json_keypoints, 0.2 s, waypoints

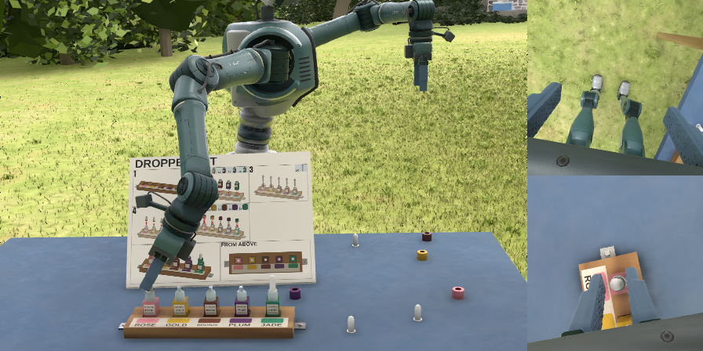R -161 -745 93, -52 -1 -86, 0 100 -1, 24. L 461 62 351, 0 0 -100, 0 -100 0, 110. Base. Camera 187 -1943 612, -9 96 -25, 100 8 -4
{"right": {"points": [-99.1, -744.7, 195.9, -161.0, -767.6, 93.2, -161.0, -723.4, 92.9]}, "left": {"points": [460.6, 61.8, 470.7, 460.7, -3.2, 350.7, 460.5, 126.8, 350.7]}, "base": [0.0, 0.0, 0.000]}

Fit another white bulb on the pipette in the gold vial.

{"right": {"points": [-99.0, -744.7, 210.8, -161.0, -770.6, 108.3, -161.0, -720.4, 107.9]}, "left": {"points": [460.7, 61.7, 470.5, 460.8, -3.3, 350.5, 460.7, 126.7, 350.4]}, "base": [-0.1, 0.0, 0.000]}
